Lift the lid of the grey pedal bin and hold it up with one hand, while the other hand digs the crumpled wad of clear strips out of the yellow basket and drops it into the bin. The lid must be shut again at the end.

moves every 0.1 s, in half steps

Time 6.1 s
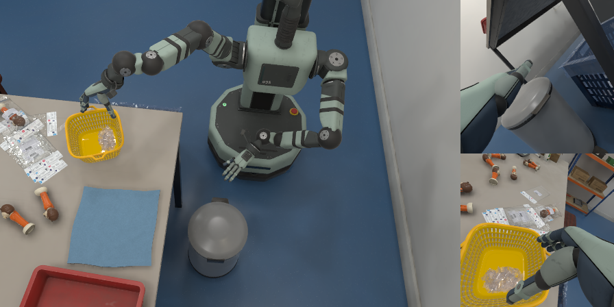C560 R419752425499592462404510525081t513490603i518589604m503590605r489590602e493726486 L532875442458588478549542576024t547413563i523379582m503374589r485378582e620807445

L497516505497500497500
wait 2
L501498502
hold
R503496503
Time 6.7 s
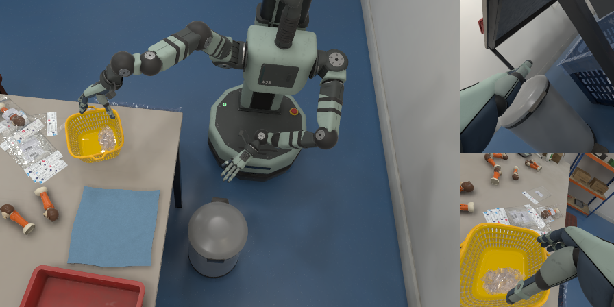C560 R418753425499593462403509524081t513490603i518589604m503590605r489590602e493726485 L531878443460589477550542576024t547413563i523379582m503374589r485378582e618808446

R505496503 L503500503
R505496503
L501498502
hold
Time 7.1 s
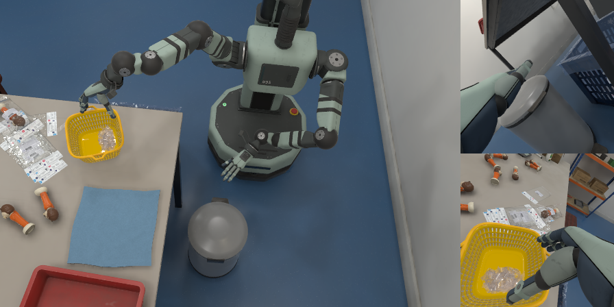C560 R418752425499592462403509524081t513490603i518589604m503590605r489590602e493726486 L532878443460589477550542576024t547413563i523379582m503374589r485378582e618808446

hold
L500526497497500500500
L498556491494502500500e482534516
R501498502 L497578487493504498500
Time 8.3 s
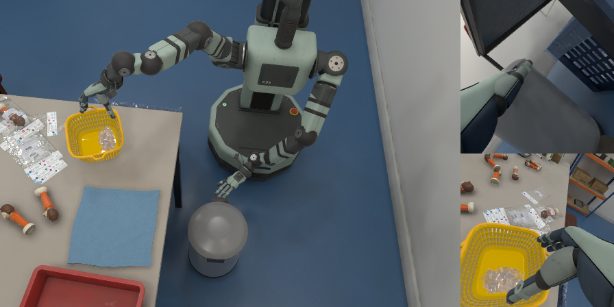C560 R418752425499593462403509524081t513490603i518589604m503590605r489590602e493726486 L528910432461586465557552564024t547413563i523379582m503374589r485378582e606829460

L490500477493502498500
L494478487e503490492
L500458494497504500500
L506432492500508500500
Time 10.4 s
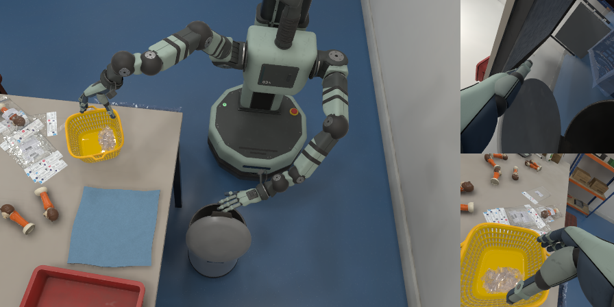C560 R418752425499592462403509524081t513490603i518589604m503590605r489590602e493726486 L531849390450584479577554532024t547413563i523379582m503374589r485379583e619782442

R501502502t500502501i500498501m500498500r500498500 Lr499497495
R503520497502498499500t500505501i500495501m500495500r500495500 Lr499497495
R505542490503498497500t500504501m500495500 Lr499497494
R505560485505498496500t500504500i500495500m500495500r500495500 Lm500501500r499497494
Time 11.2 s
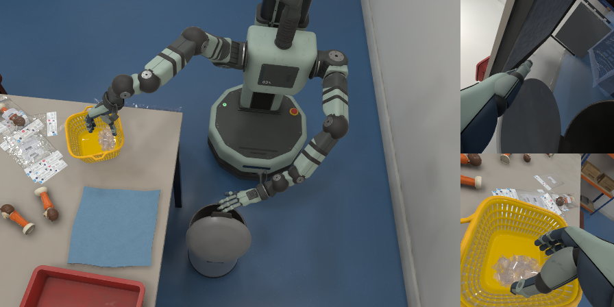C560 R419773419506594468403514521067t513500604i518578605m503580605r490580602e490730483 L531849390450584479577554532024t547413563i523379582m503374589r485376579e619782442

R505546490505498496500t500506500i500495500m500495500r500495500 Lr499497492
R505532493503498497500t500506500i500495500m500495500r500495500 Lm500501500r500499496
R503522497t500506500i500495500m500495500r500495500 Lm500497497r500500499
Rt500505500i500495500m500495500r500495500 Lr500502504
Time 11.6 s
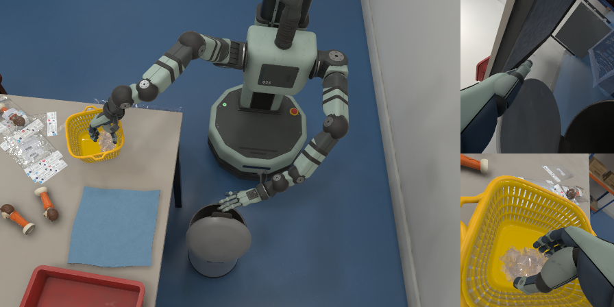C560 R420781417509595470403516520054t513507604i518572605m503574605r490574602e488732481 L531849390450584479577554532023t547413563i523379582m503375591r485374573e619782442

R501500502500500500500t500505500i500495500m500495500r500495500 Lr500503508
R500496503t500505500i500495500m500495500r500495500 Lm500500499r500504508
R498498501t500505500i500495500m500495500r500495500 Lm500500499r500504507
R498498501i500495500m500495500r500495500 Lr500505506
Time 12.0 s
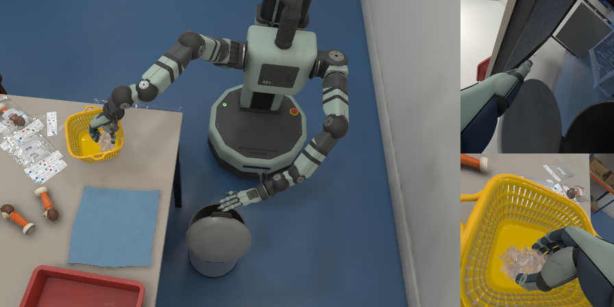C560 R419781418509595470403516520043t513512604i517566605m504568605r490568602e488733481 L531848390449583478577555532024t547413563i523379582m503374589r485375577e619782442

R498498501t500504500i500495500m500495500r500495500 Lm500501500r500505506
Rt500504500i500495500m500495500r500495500 Lm500497496r500505507
R500498503i500495500m500495500r500495500 Lr499505507
R500498503t500504500i500495500m500495500r500495500
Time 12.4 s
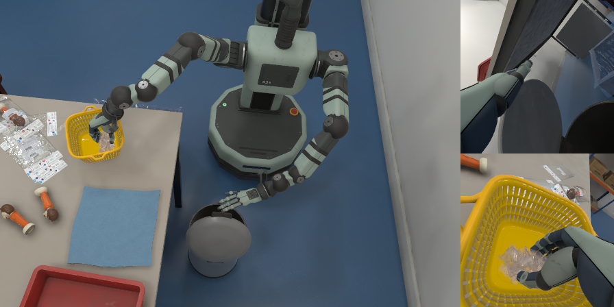C560 R419781418509595470403516520034t513515605i517561605m504562605r490562602e487733481 L531848390449583478577555532023t547413563i523379582m503375590r486375579e619782442

R500496503t499504500i500495500m500495500r500495500 Lr499506507
R498496501t499505500i500495500m500495500r500495500 Lr499507507
R498498501t499505500i500494500m500495500r500495500
R498494501t500506500i500494500m500495500r500495500 Lr498506507
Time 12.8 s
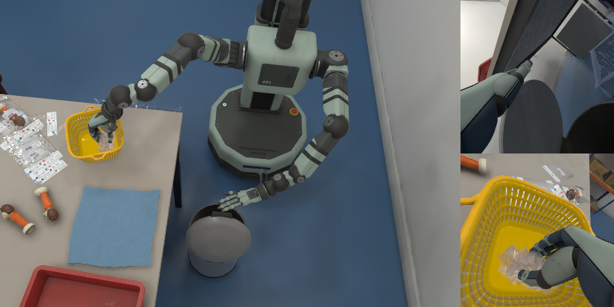C560 R418781418509595470403516520026t513518605i517555606m504556606r490557602e487733480 L531848390449583478577556532024t547413563i523379582m503374589r486377580e619782442

R501486502498500501500t500506500i500494500m500494500r500494500 Lr498506507
R504472502498498504500t500507500i500493500m500494500r500494500 Lr498507507
R507458502495498507500t500507499i500493499m500494499r500494500 Lr497505506
R511440501494496508500t500508499i500492499m500494499r500494499 Lr497506507
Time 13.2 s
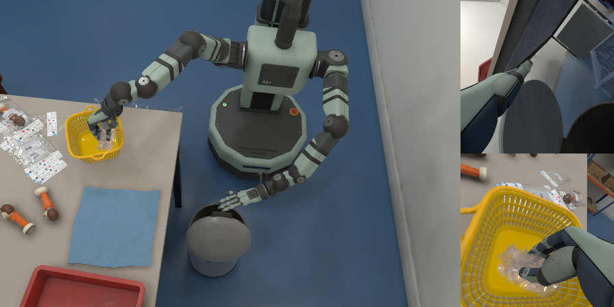C560 R419776418507595469403514519016t513521605i518549606m504551606r489551603e488731481 L531848390449583478577556532024t547413563i523379582m503374589r486376580e619782442

R517430498492496509500t499508499i500492499m500494499r500493499 Lm500501500r497507508
R521420497492496509500t499503499i500493499m500494500r500494499 Lm500497496r497507507
R523418499492496509500i500492498m500494500r500494500
R521426500492496509500t499502499m500494499r500494500
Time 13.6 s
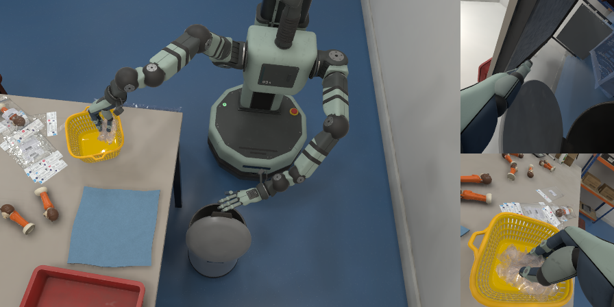C560 R422760417502593464402508515011t513521605i518544606m503545606r489545603e493727484 L531848390449583478577556531023t547413563i523379582m503374590r485377580e619782442

R518440500492496509500i500494498m500493499r500494499 Lm500497496r498508508
R511462498t500507499i499497499m500498499r501494499 Lr498509508
Rt500513497i499495498m500498498 Lm500501500r498509509
Rt500518496i499492497m500497498 Lm500497497
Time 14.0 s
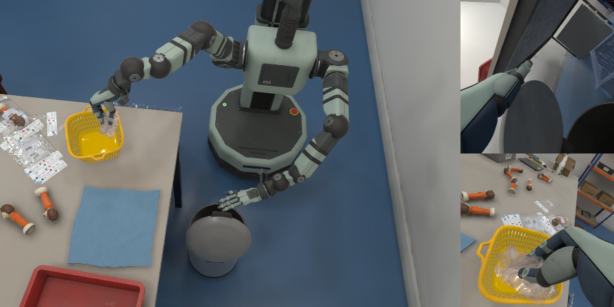C560 R424751417499592461401504513009t514520605i518541605m503542606r489540603e496725485 L531847390448583478577556531023t547413563i523379582m503374590r486377580e619782442

Rt500518496
Ri499492497r500498499 Lr497509509
Ri498492496m501496498 Lm500500499
Rt499514496i498491496m501495498 Lm500500499
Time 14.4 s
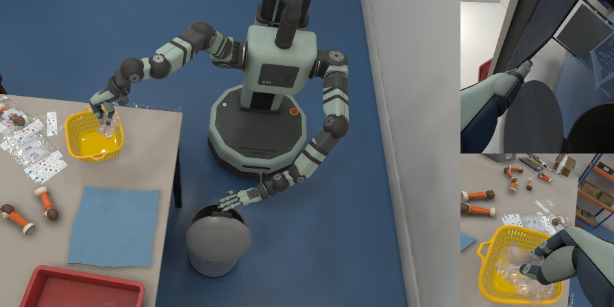C560 R424751417499592461401504513004t515525605i518540605m503541605r489540603e496725485 L531847390448583477577556531025t547413563i523379582m503372587r486377580e619782442

Lr497509509
R521500497501498502500 Lm500501500r497510510
R553500488501496504500 Lm500497496
R584500478502494506500 L503508500
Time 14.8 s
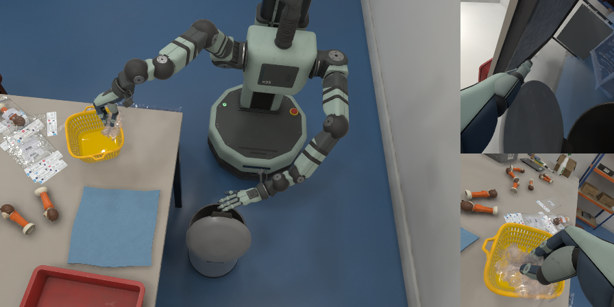C560 R429752416498592461401503512003t515525605i518540605m503540605r489540603e499723486 L531847390448583477577556531023t547413563i523379582m503376591r485378581e619782442

R600504475502492506500 Lr497510510
R606508472502492506500 Lr497510510
R607512474504490507500
R607516477504490507500 Lr497511510
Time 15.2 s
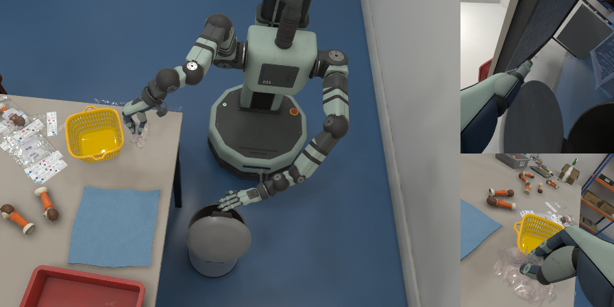C560 R451754410496593463400498506003t515525605i518540605m503540605r489540603e511719489 L531847390448583477577556531024t547413563i523379582m503374589r485378581e619782442

R606522479502488506500
R605528481501488507500 Lr497511511
R602536481502486509500
R598544484502484509500
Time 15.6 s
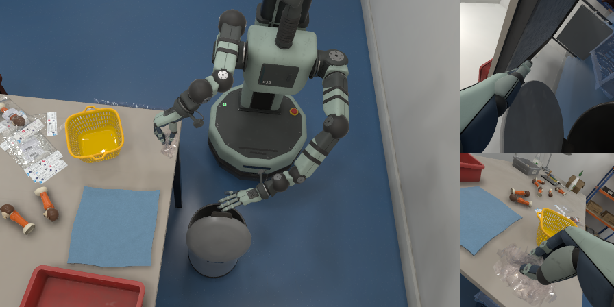C560 R473760405494593464400492497003t515525605i518540605m503540605r489540603e521717491 L531847390448582477577557531024t547413563i523379582m503374589r485378582e619782442

R593556488502484509500
R585566495502482509500 Lr497512510
R575576498501480507500
R562588502501478507500 Lr496511510
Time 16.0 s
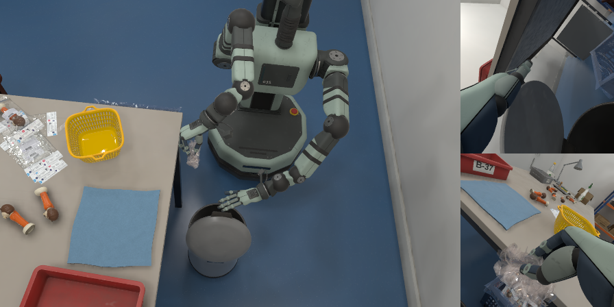C560 R491774404492593464402486484003t515525605i518540605m503540605r489540603e527717492 L531847390448582477576557531024t547413563i523379582m503374589r486378582e619782442

R549596505499478508500 Lm500501500
R536602508498478507500 Lm500497496
R526604509498480507500 Lr496511510
R516608510497480505500
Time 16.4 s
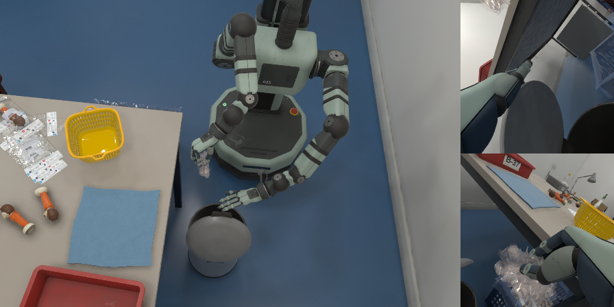C560 R500795405493592462407480469003t515525605i518540605m503540605r489540603e528719488 L531847390448582477577557531023t547413563i523379582m503374590r486378582e619782442

R508610509495478507500
R502610509494478505500 Lm500501500
R501608504494478505500 Lm500498497
R499608498494478505500 Lm500497496
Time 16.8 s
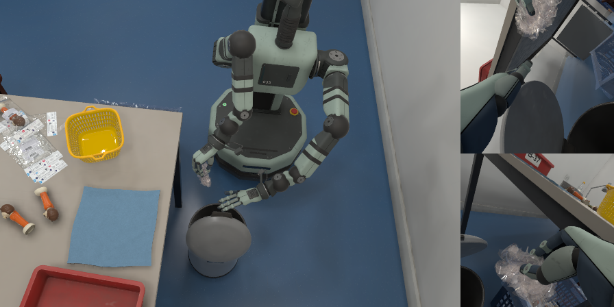C560 R501819406495590458414475455003t515525605i518540605m503540605r489540603e528727476 L531847390448582477577557531023t547413563i523379582m503375591r486378582e619782442

R499608496491480505500t499514496 Lr495511510
R501608489491480505500
R504606483490478506500
R510604475488478505500
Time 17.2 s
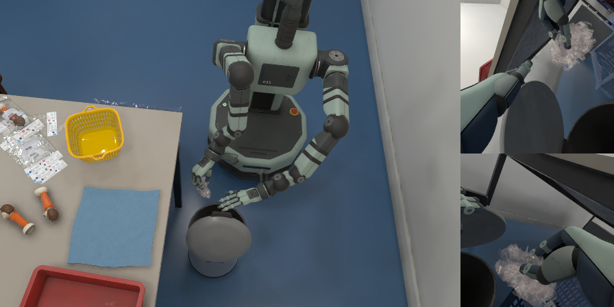C560 R501842403499588452423468444003t515525605i518540605m503540605r489540603e529746460 L531847390448582477577557531024t547413563i523379582m503374589r485378582e619782442

R517602467487478503500e484614445
R522596458487478503500e483614456 Lm500501500
R526590451485480505500e497612469 Lm500497496e503508500
R537580445485480505500
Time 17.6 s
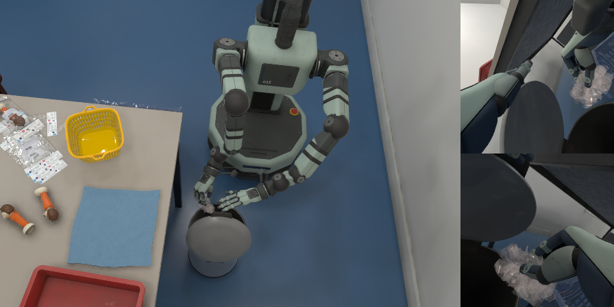C560 R506863394505583444434460436002t515525605i518540605m503540605r489540603e527769450 L531847390448582477577557530023t547413563i523379582m503376591r485378582e619783442

R544572441487482503500
R542554448490486504500 Lr496511510
R536538459491490502500e503558500 Lm500501500
R522522473496494501500e489536499 Lm500498497
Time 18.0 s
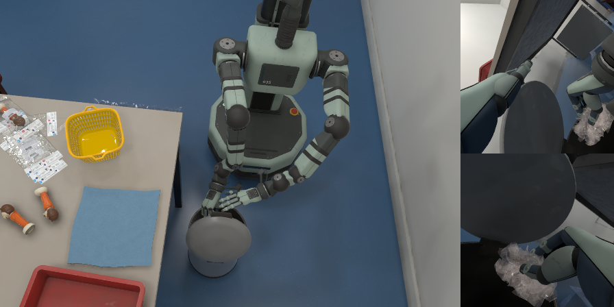C560 R515875383509578438442454433002t515525605i518540605m503540605r489540603e530786449 L531847390448582477577557530024t547413563i523379582m503374590r485378582e620783442

R508508488 Lm500497496
R503500497500498500500
hold
Lr497512510
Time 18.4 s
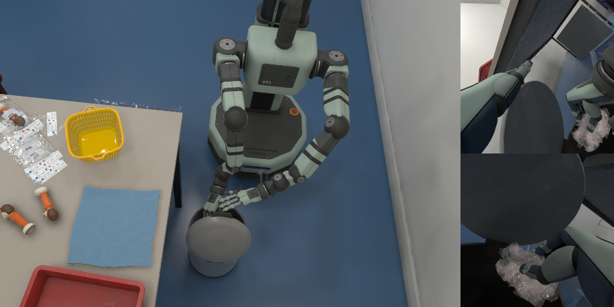C560 R516876381510578438443453432002t515525605i518540605m503540605r489540603e529788449 L531847390448582477577557530024t547413563i523379582m503374589r485378582e620783442

hold
Rt498512497i499494498m500499499r500501500
R498496501t497496501i501512503m499516503r498517504 Lm500501500r496512511
R498494501t497475501i501531503m499534503r497537503 Lm500497496r496511510
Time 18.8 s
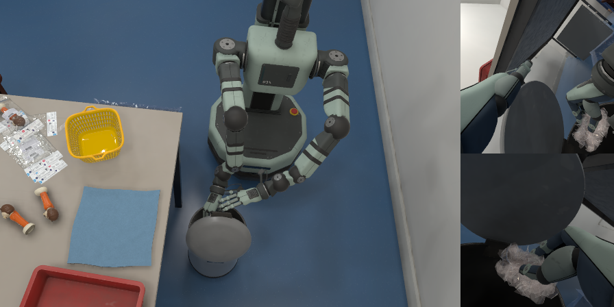C560 R516876382510578438443453432013t514522606i518546607m503549607r488549605e529788449 L531847390448582477577557530023t547413563i523379582m503375591r485378582e620783442

R500494500t498466498i500542500m500542500r501543499 Lr496511511
R500494500t499469496i499536497m501531498r502535495 Lr496512511
Rt500483496i499523496r503517496 Lm500497496r496512511
R501496502t500494499i500513497m501509498r501507498
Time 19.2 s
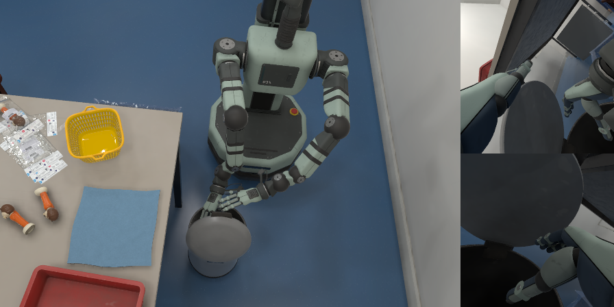C560 R516875381510578438443453432081t513489603i517584606m503586607r489589603e529786449 L531847390448582477577557530024t547413563i523379582m503374589r485378582e620783442

Lm500501500
R500498500m500503499 Lm500497497
hold
hold
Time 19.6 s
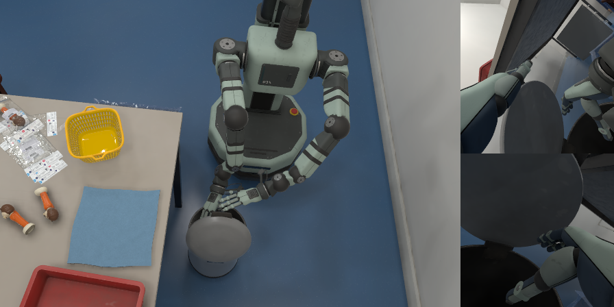C560 R516875381510578438443453432081t513489603i518589604m503590605r489590602e529786449 L531847390448582477577557530024t547413563i523379582m503372588r485378582e620783442

Lm500500499
Lm500500499
R498500501
R497502500 Lm500501500
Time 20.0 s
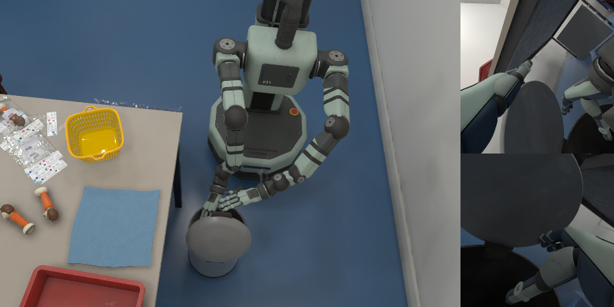C560 R516875381510578438443453432081t513489603i518589604m503590605r489590602e529786449 L531847390448582477577557530023t547413563i523379582m503374590r485378582e620783442

Lm500497496
R500500500
hold
hold
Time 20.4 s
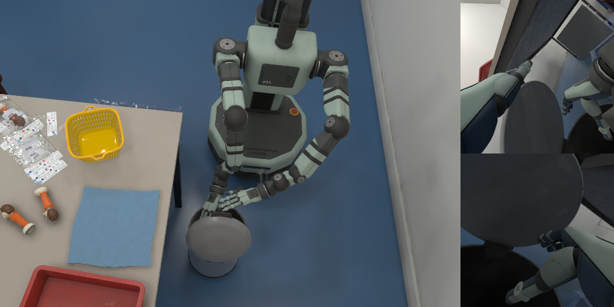C560 R515875381510578438443453432081t513489603i518589604m503590605r489590602e528786449 L531847390448582477577557530024t547413563i523379582m503374589r485378582e620783442

hold
hold
hold
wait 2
R484490519
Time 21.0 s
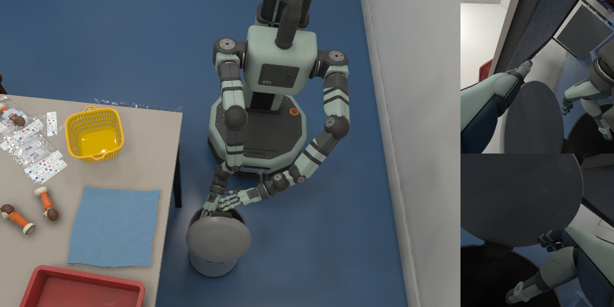C560 R515875381510578438443453432081t513489603i518589604m503590605r489590602e528786449 L531847390448582477577557530024t547413563i523379582m503374589r485378582e620783442

R468478536
R454470550501502502500
R449468557
R446466560503502500500
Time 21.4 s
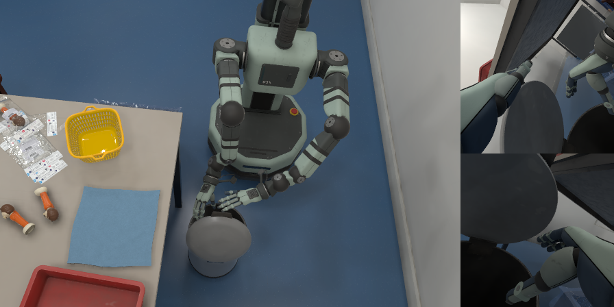C560 R507869391509578438443453433081t513489603i518589604m503590605r489590602e524779449 L531847390448582477576557530024t547413563i523379582m503374589r485378582e620783442

R446464560503502500500 L503512503r495512510
R449466557501502502500 L501522523507494496500
R454470553501502502500 L499536545507490496500
R463476543501502502500 L500548561506488495500
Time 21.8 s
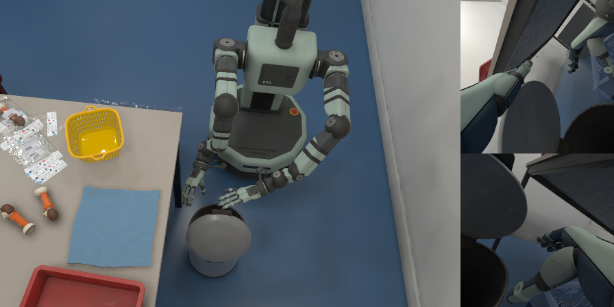C560 R496862403507579439442454433081t513489603i518589604m503590605r489590602e518771450 L530849394448582476575557533024t547413563i523379582m503374589r485378581e620782442

R474482531501502502500 L499560569506486495500r496513512
R487492516 L497574576507484496500
R497498505 L497586579509482495500
L496594575508482493500
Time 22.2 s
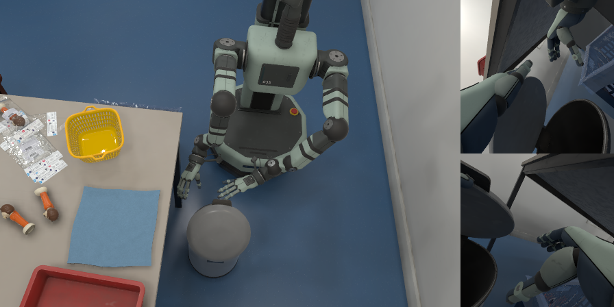C560 R492860407506580440442454433081t513489603i518589604m503590605r489590602e516769450 L530863410452583472571556542024t547413563i523379582m503374589r482387590e619788442

L492586573505482496500r502495496
L495588562502482499500r504490491e476586518
R501498502 L495594555503482500500r504490491
L493598543503482500500
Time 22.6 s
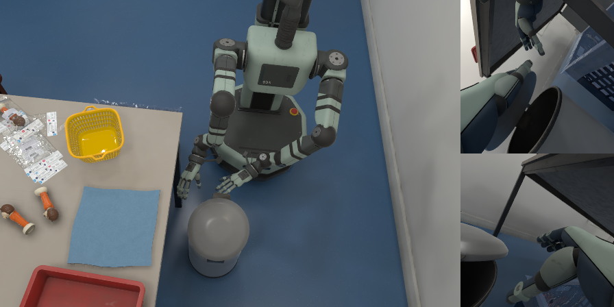C560 R492860407506580440442454433081t513489603i518589604m503590605r489590602e516769450 L529883423457584468566554553024t547413563i523379582m503374589r485381585e613805446

L493594535500484500500r501497497
L494584524500486500500r500498498
L495570515500488500500
L497552508500490500500m500501500
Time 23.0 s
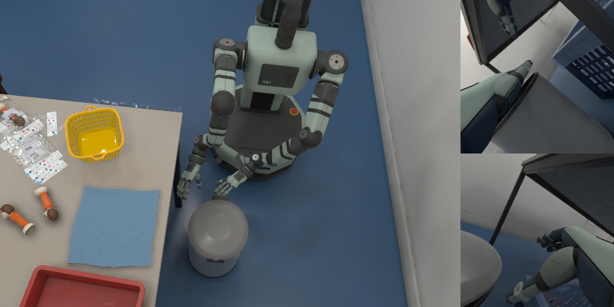C560 R492860407506580440442454433081t513489603i518589604m503590605r489590602e516769451 L527899428460585465560553559024t547413563i523379582m503374589r485378582e607822455

L498538504500494500500m500497496r500501501
L498526501500496500500
L498520501r500501500
L500516500500498500500m500497496r500499498
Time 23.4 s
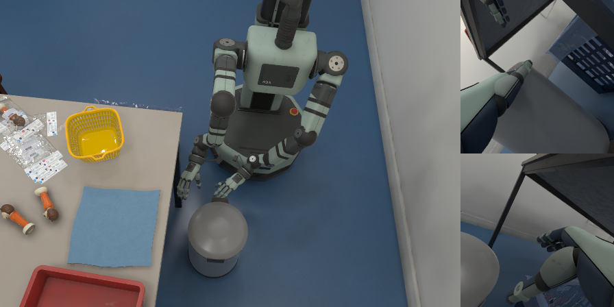C560 R492860407506580440442454433081t513489603i518589604m503590605r489590602e516769451 L527908429462585463558553562024t547413563i523379582m503374589r485380584e605828460

L503514503r500498497
L509508516m500501500r500499498e508510506
L515498532m500497497e511500498
L519480544502500499500r500500501e517484483
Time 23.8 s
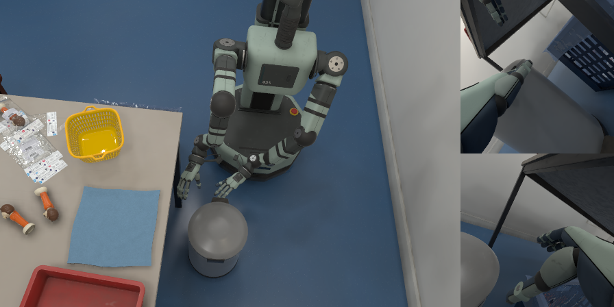C560 R492860407506580440442454433081t513489603i518589604m503590605r489590602e516769450 L528910432462585463558553563023t547413563i523379582m503375591r485379581e606830461

L521460548502502499500r500500501
L519436547503502500500m500500499
L517416544m500500499
L514404538502500499500
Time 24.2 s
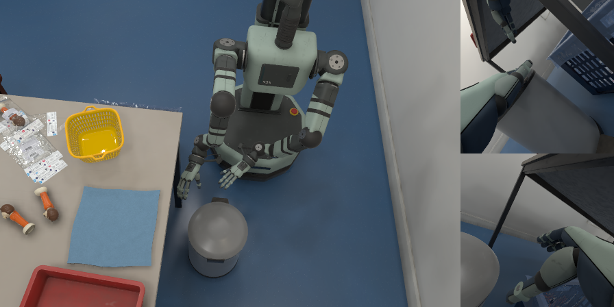C560 R492860407506580440442454433081t513489603i518589604m503590605r489590602e516769450 L532897442462586465558551563024t547413563i523379582m503374589r485379582e608820453

L512404532503500497500m500501500e507432465
L508420525m500497496
L506442516
L504468510
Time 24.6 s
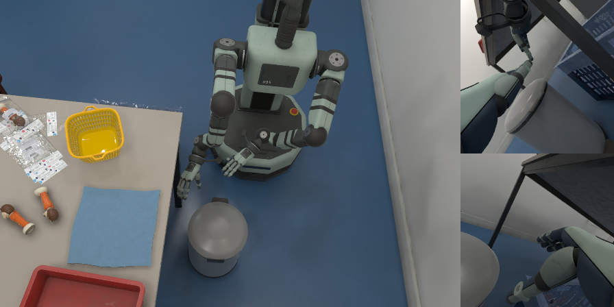C560 R492860407506580440442454433081t513489603i518589604m503590605r489590602e516769450 L534881447464587466559550564023t547413563i523379582m503375590r485379582e608807448

L501488504
hold
hold
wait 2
Re511502498
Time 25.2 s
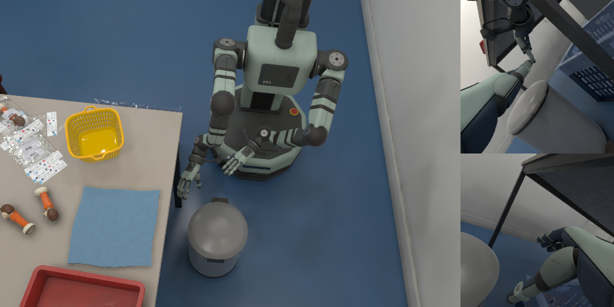C560 R492860407506580440442454433081t513489603i518589604m503590605r489590602e516769450 L535879447463587466559550564024t547413563i523379582m503374589r485379582e607806447

R503496503
L501498502
R501498502
hold
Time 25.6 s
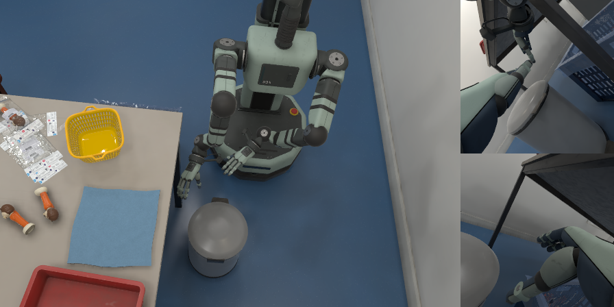C560 R492860407506580440442454433081t513489603i518589604m503590605r489590602e517769450 L535879447463587466559550564024t547413563i523379582m503374589r485379582e607806447

hold
hold
hold
hold
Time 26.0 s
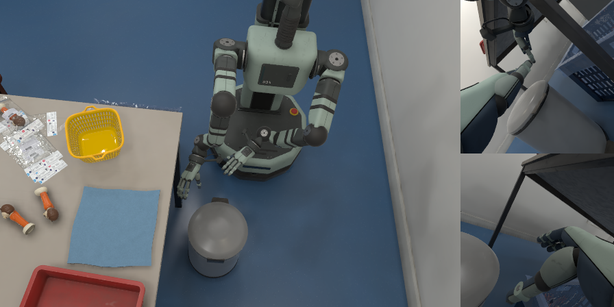C560 R492860407506580440442454433081t513489603i518589604m503590605r489590602e517769450 L535879447463587466559550564024t547413563i523379582m503374589r485379582e607806447

hold
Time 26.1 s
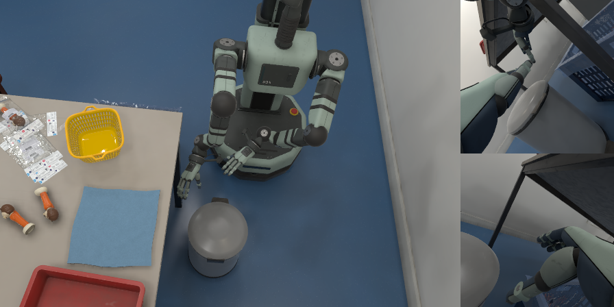C560 R492860407506580440442454433081t513489603i518589604m503590605r489590602e517769450 L535879447463587466559550564024t547413563i523379582m503374589r485379582e607806447

hold
hold
hold
hold
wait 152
done
